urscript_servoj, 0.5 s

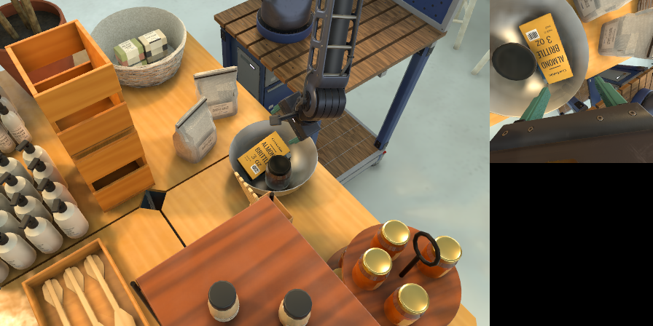R joints -68 30 -13 120 -12 56 64, 465 315 898, 0 -50 -87, 0 -87 50, 85. Camera 973 830 1758, -33 -46 -82, -81 59 0
servoj([-1.1937, 0.5297, -0.2333, 2.0858, -0.2062, 0.9820, 1.1183])
rq_move(58)

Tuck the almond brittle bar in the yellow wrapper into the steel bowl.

servoj([-1.0802, 0.2607, -0.1811, 2.2495, -0.0655, 0.7542, 0.9503])
rq_move(0)
